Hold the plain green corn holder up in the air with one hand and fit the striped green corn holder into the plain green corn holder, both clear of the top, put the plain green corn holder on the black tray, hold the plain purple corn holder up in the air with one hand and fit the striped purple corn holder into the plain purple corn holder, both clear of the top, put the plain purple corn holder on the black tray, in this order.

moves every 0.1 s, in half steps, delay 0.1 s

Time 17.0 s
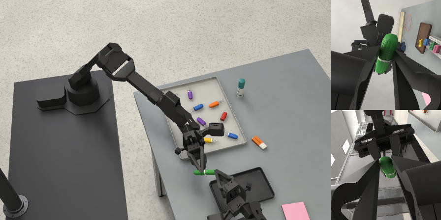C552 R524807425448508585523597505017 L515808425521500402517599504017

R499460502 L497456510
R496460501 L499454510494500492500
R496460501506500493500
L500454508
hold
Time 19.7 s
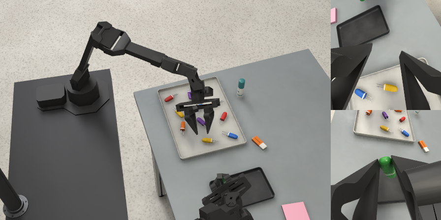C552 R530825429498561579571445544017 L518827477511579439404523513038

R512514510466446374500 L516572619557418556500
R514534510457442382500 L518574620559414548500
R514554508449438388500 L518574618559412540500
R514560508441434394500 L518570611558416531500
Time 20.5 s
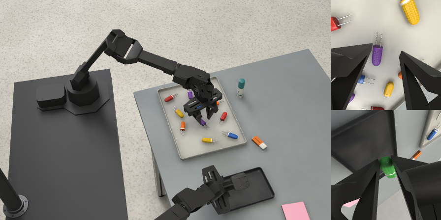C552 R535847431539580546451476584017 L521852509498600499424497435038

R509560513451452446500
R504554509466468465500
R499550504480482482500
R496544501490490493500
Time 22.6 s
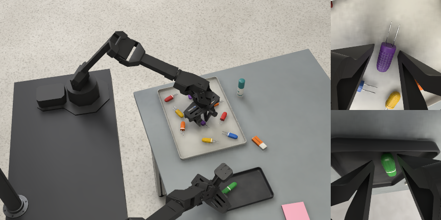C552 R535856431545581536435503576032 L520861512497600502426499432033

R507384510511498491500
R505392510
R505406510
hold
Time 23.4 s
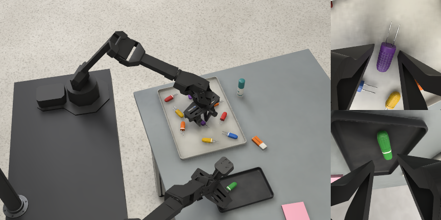C552 R535850431545581537434502575032 L520861512497600502426499432021

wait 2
R506434508510502493500 L504488501499500498500
R502436507518508497500 L508462500498500493500
R498434508527520501500 L513434498495502490500
R493424510542538512500 L513410491489508488500
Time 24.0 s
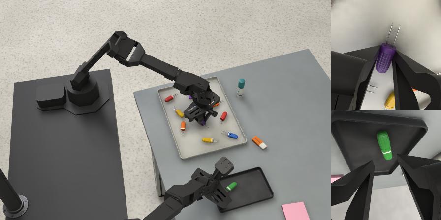C552 R535849432545581537436501577032 L520861512497600502426499432017

R490414512558554521500 L512388479481516486500
R485402516574568532500 L513368462466532482500
R484394518584578541500 L510358445452548478500
R482390518589582546500 L506358429439564472500
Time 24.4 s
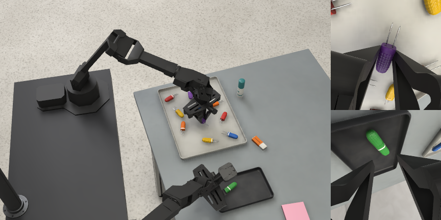C552 R533845433546577544464471588032 L520853509497600493419494441017

R483390516591582551503 L500360419432572468500
R482392513592580556500 L498362412427576458500
R482394513591578560500 L497368410425574451500
R482396513592576564500 L495372409425572443500
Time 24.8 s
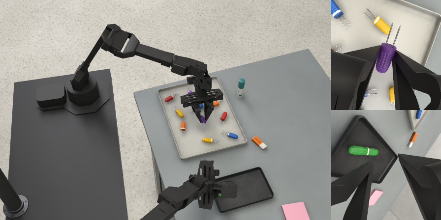C552 R529835435546568557525428565035 L519838495500590456401493487017

R482398513591574568500 L495374409425566437500
R481400515592570570500 L493376409425562428500
R482402513591566574500 L492380406426556425500
R480404513591564576500 L494400407427548423500
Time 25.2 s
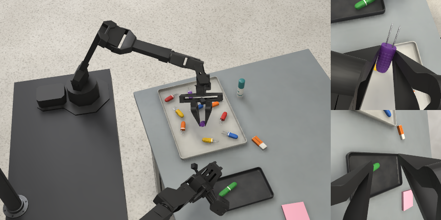C552 R527829438545560566567428519035 L519828482502569428404521518017

R480406511589562580500 L494420407427540423500
R481408509589558582500 L494426405428534419500
R479410508588554584500 L493434409430526419500
R476414510585550587500 L495442417435518423500
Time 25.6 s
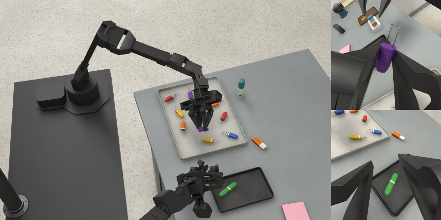C552 R524822440544550575589467469035 L518817468504536407429566523017

R474416509586546591503 L496446428439510430500
R472416511587542596500 L495456444450504444500
R472416511588538598500 L495466459462502460500
R474416511587536602500 L495476476476500476500
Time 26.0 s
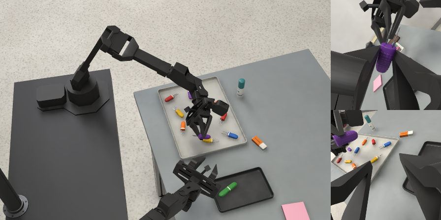C552 R521817442542539582578530445038 L517811458506505400460591502017

R474418511587532604500 L496482486
R474426511584528605500
R474434511580524604500
R478450512575518601500
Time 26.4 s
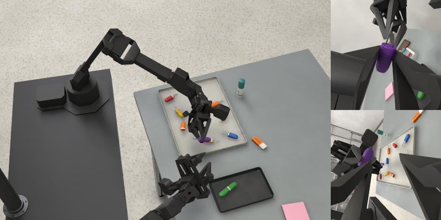C552 R518812444540527588533585459038 L517810456506498400466594496017

R480464513565514592500
R485472510552510573500
R488482507536506554500
R491490504524502534500
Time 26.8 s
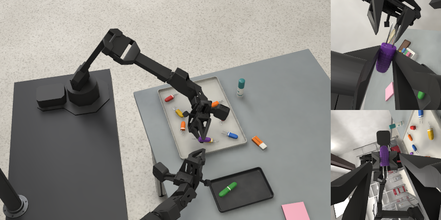C552 R516808446538515591481598491038 L517810456506498400466594496017

hold
hold
hold
R504488509506500500500 L498476499497500495500
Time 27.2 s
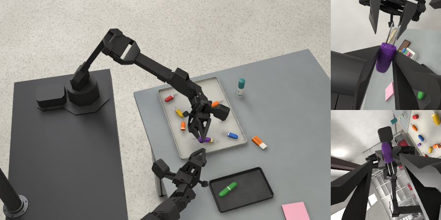C552 R515808446537513592475597496038 L517810456506498400466594496017

R509482519509500498500 L498464501496500493500
R515482535511502497500 L499462502
R519482549516502496500
R521486558517502499500
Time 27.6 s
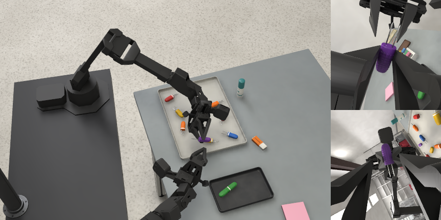C552 R517808449538511592475597499038 L517810455506498400466594496017

R521490558519502499500
R519488551517502499500
R514488539
R507484525511500499500
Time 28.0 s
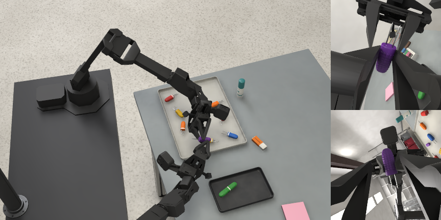C552 R520809456539506592474597505038 L517810455506498400466594496017

R504482516
R502480509507500498500
hold
R498478506
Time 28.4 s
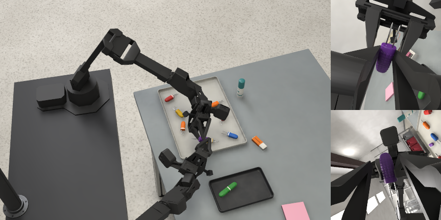C552 R521810458539504592474596507038 L517810455506498400466594496017

R498478506
R502480509503500497500
R504482514501502496500
R508482517
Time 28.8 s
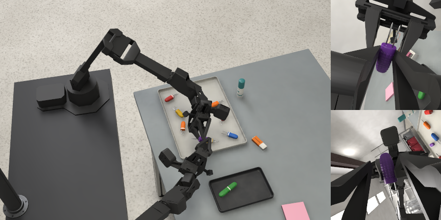C552 R521810458540504592474596507038 L517810455506498400466594496017

R507482519499502498500
hold
R503482511501500498462
R500482506
